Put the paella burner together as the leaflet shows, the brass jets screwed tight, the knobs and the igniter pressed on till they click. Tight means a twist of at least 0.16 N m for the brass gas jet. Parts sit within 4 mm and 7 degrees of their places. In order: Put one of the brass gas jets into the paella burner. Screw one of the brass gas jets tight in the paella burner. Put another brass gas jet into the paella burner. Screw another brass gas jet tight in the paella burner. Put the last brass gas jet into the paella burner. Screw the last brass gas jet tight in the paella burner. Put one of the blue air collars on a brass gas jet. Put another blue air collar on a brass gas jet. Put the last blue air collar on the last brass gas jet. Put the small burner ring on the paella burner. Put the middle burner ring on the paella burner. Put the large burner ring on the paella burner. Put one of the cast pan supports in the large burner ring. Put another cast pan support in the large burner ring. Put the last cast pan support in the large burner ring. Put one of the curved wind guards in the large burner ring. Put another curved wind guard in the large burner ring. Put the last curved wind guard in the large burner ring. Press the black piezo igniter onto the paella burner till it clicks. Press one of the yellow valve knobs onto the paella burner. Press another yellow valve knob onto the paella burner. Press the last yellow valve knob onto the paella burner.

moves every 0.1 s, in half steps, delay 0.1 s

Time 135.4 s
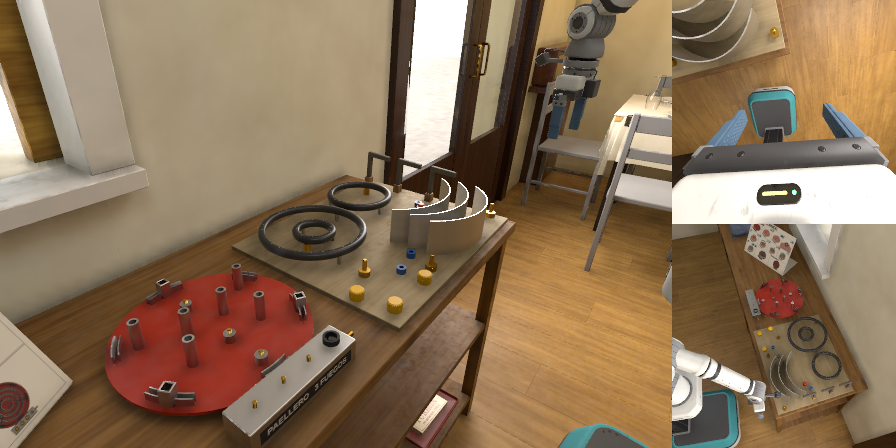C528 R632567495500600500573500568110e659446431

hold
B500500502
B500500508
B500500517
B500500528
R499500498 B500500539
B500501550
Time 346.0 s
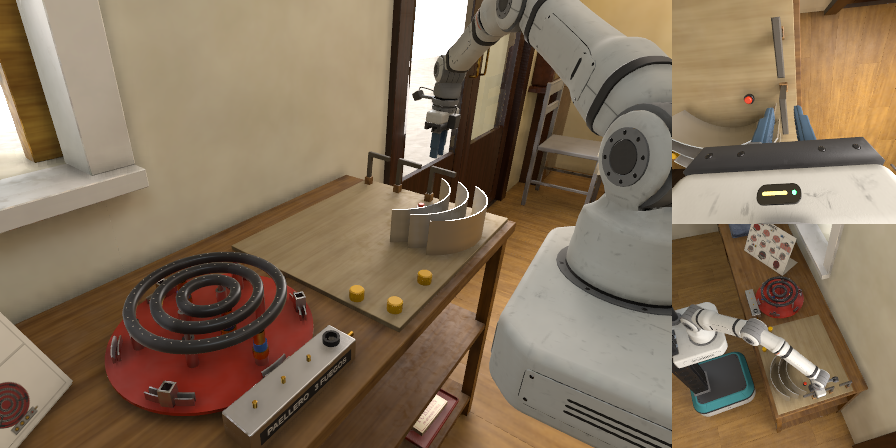C528 R571596542496600503562500578028e583499456

hold
hold
R504518494
R506536490500502500500
R505546493
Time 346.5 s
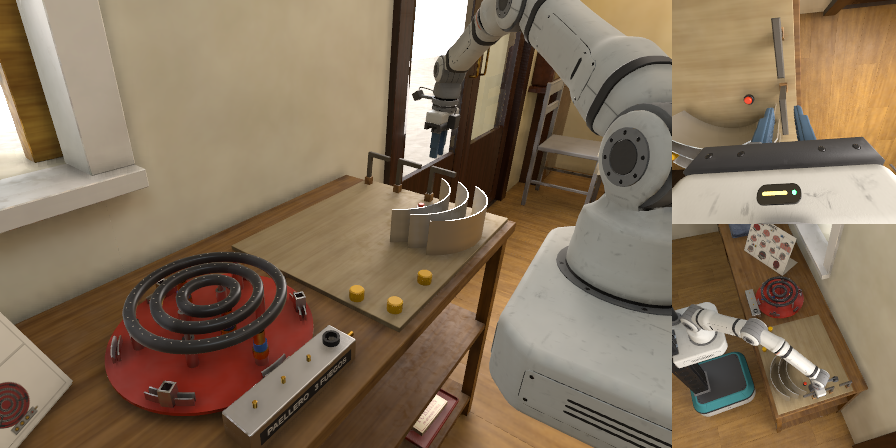C528 R571596542496600504562500578028e583499456

R500544500
R498544501
R498538501
R500524500
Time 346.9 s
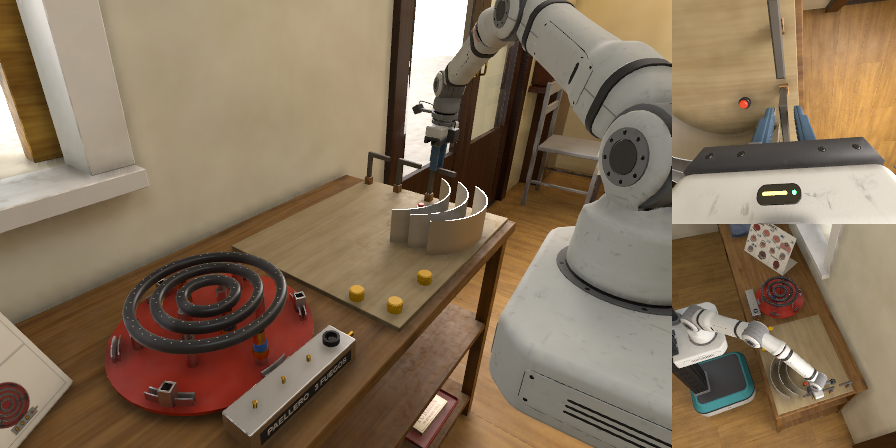C528 R571606541496600503563500578028e583503458

hold
hold
R499500498500500500472
hold
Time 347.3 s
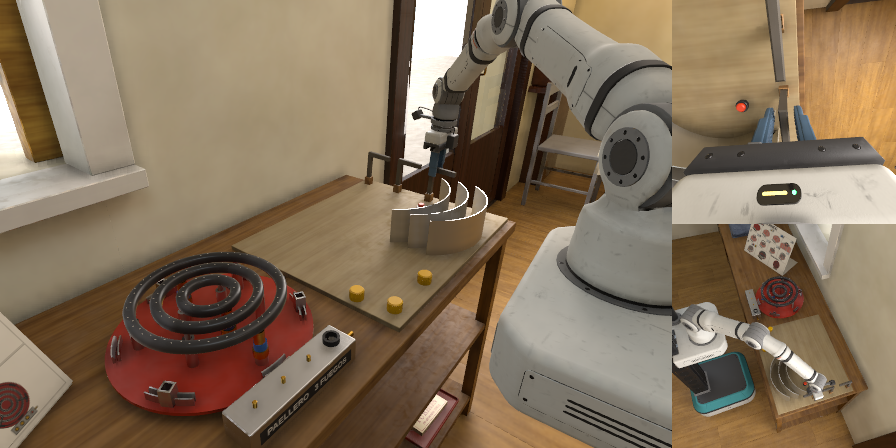C528 R571609541496600503563500578028e583505459

hold
hold
hold
hold
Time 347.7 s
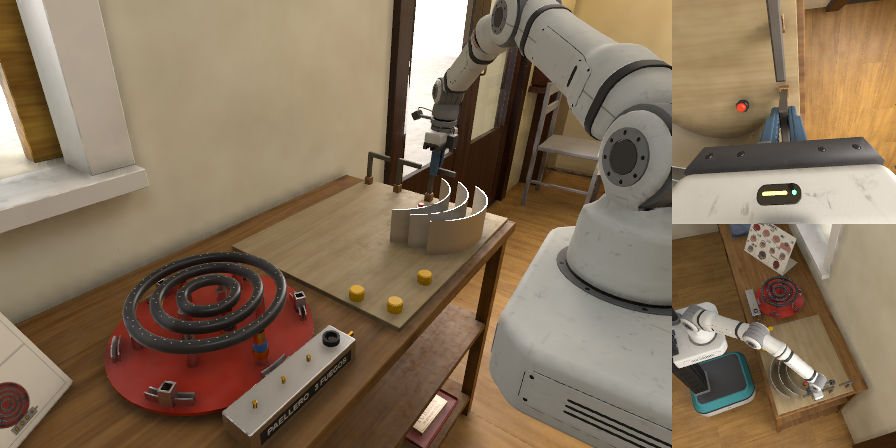C528 R571609541496600503563500578012e583505459

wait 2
R500478500
R500456500
R496442497
R492446493
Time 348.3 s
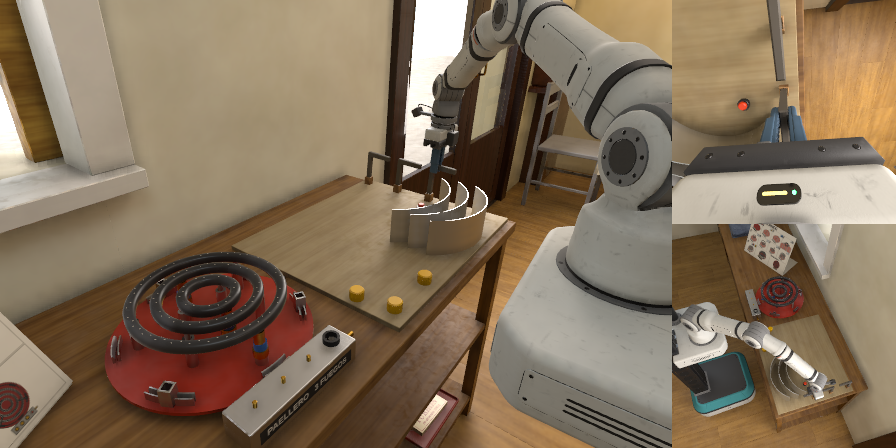C528 R571605541496600503563500578012e583503458

R479462484
R461478470
R434488452
R413492435
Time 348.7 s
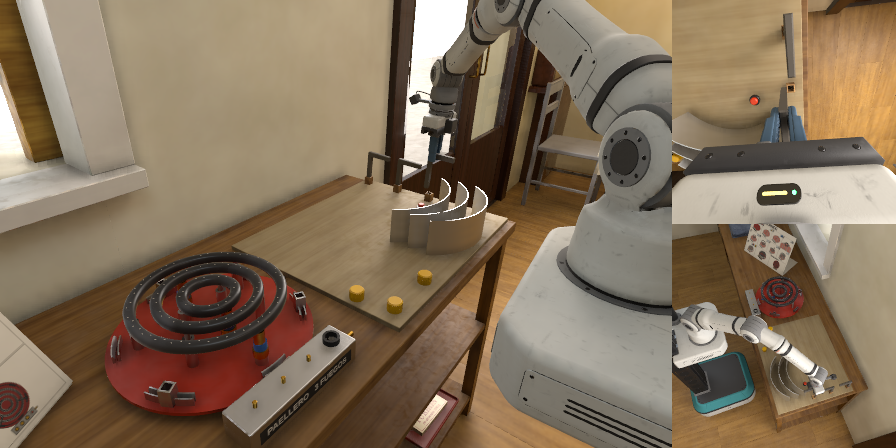C528 R567597538496600504563500578012e581495454

R395492422499500498500
R390492416
R387492415497500499500
R387494415
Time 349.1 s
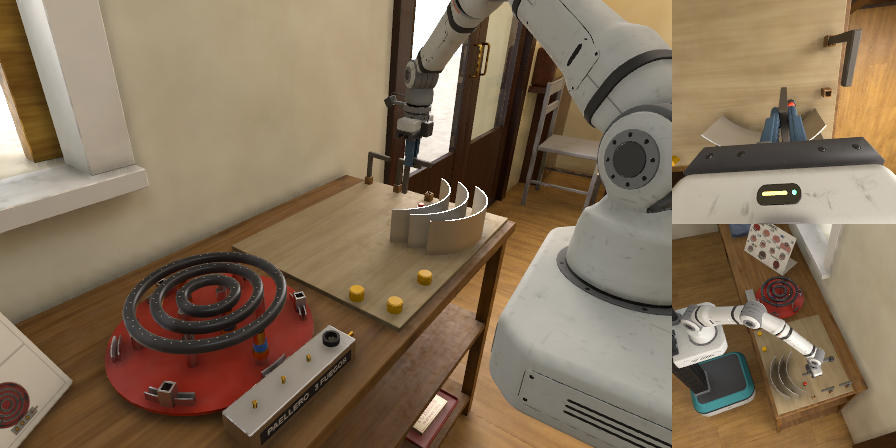C528 R547596523497600504563499578012e570485447

R385494414
R385494414
R385492414
R387492415
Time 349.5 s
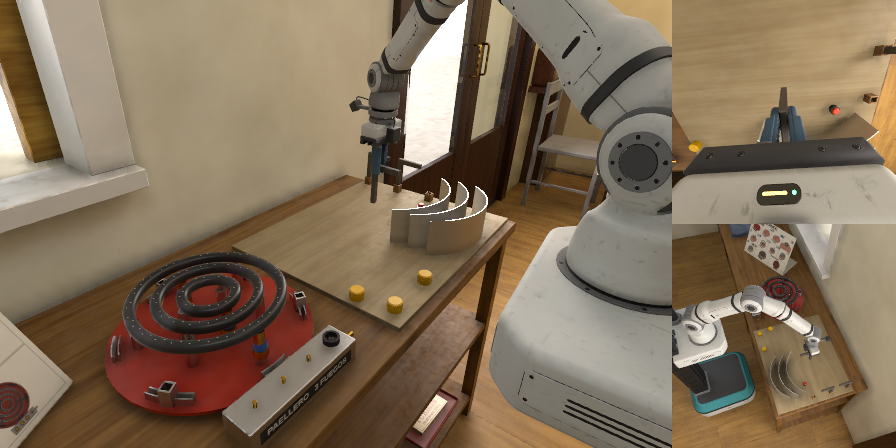C528 R523595505497600503563500578012e557479437

R386492415
R387494413497500499500
R385494414
R386494415
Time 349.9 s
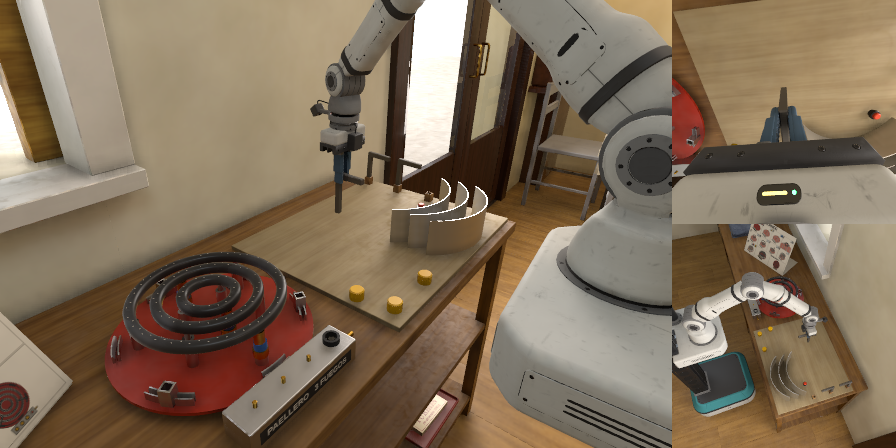C528 R499594487497600502563500578012e545477428

R387494415
R387494415
R386492415
R386492415498500501500
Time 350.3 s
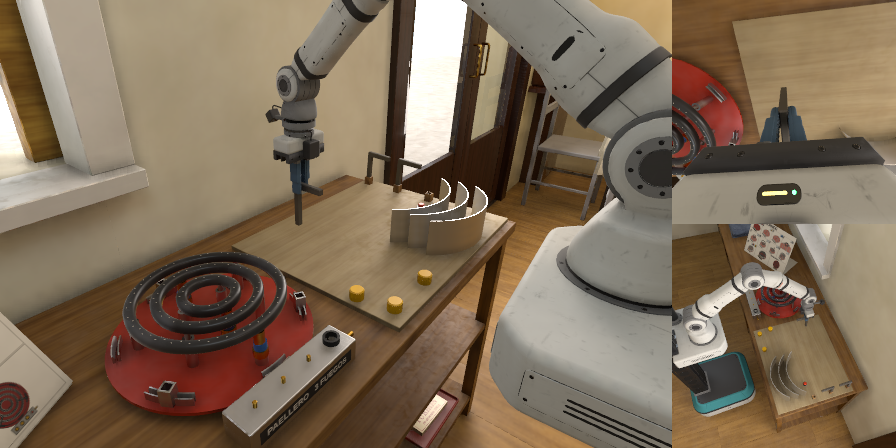C528 R476593469498600502563500578012e533479418

R387494413497500499500
R386494415
R386494415
R386494415
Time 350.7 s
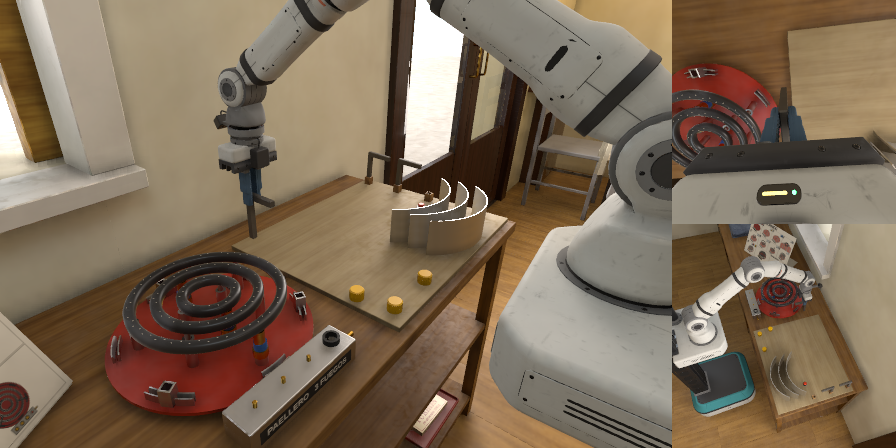C528 R452592451499600501563500578012e520485409

R387494415
R388494416
R400494426
R417496438498500501500
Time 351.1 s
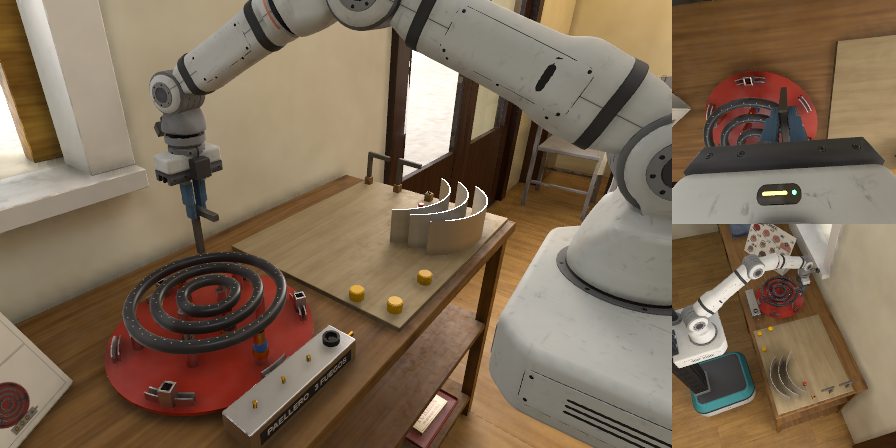C528 R429591433499600500563500578012e509497399

R441504457
R464514471
R482526486
R493530495
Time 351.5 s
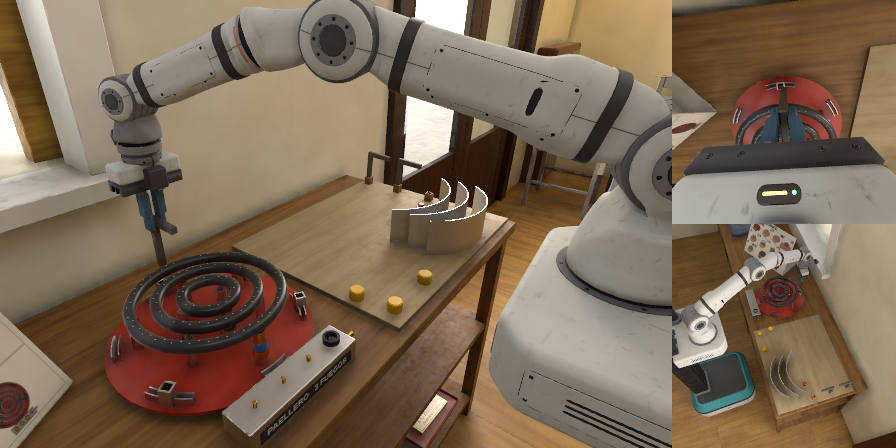C528 R415592423499600500563501578012e502511394

R497522499
R500508500
hold
hold
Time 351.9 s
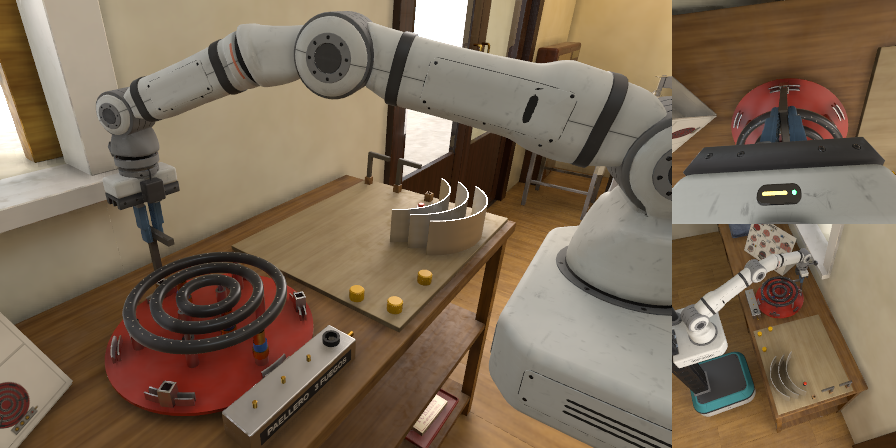C528 R414597422498600500563501578012e501514394

hold
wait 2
R502496499
hold
hold
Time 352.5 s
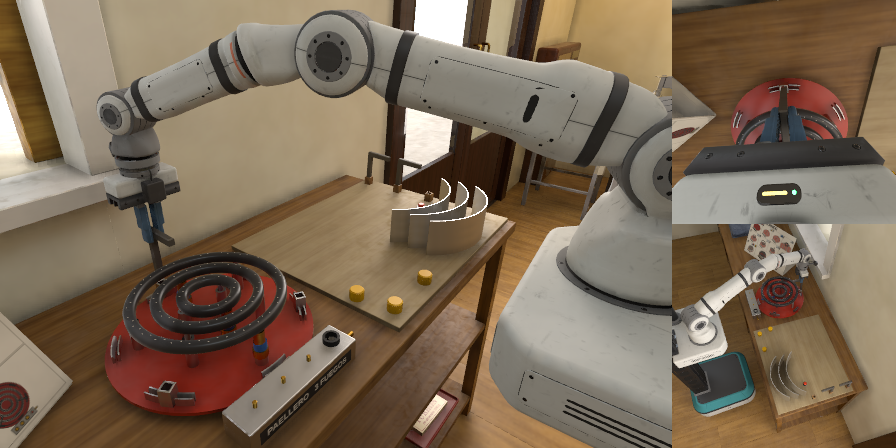C528 R414597422498600500563501578012e501514394

hold
R500500500
R502504499501500497500
R504508498
R501512497
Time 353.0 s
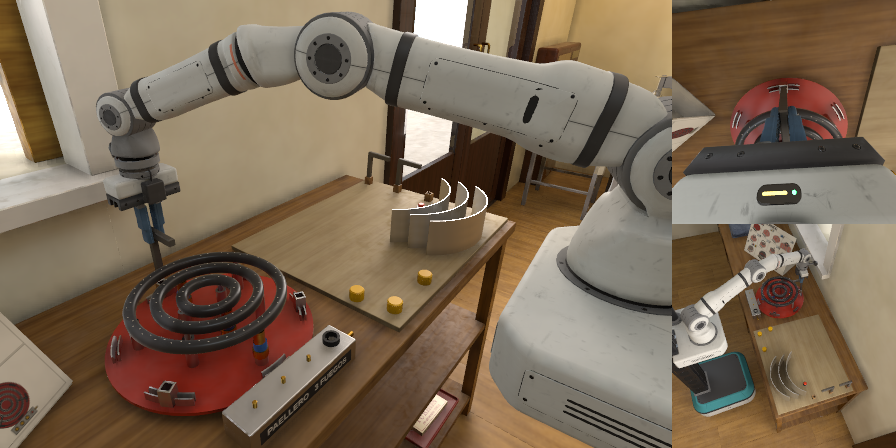C528 R415597422500600500563500578012e500515394

R502510499
R502510499
R502508499
R502510499
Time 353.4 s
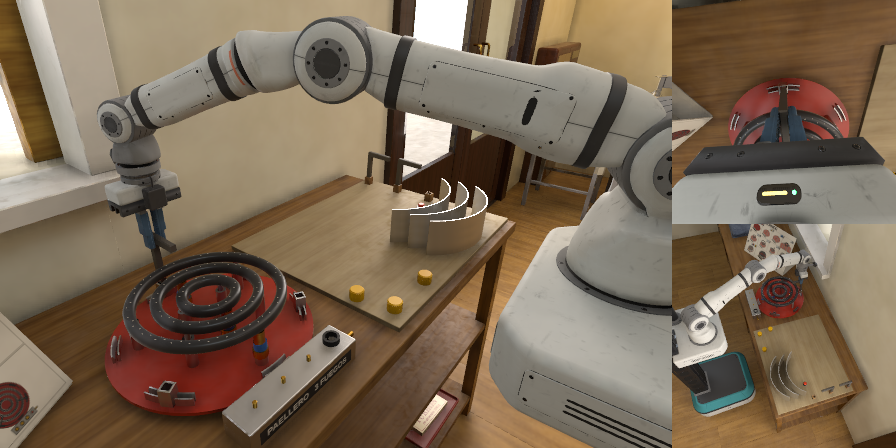C528 R415600422499600500563500578012e500516394

R503512501
R501510502
R500510500
R500510500
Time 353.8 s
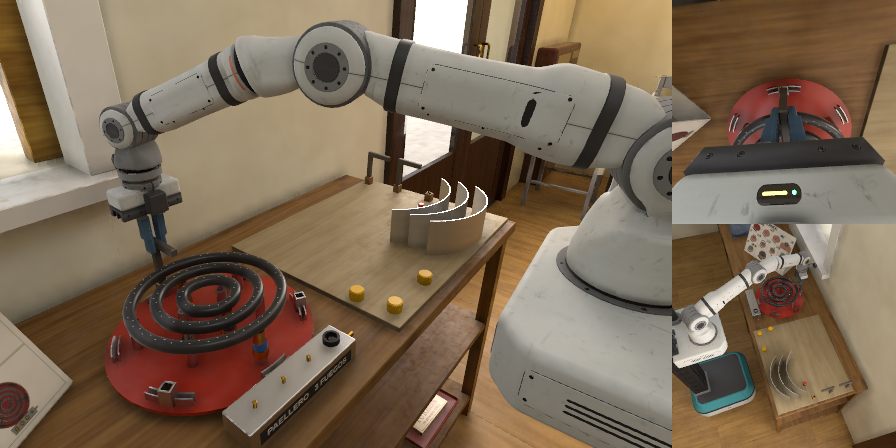C528 R415602422499600500563501578012e500517394

R502510499
R502510499
R502510499
R500510500
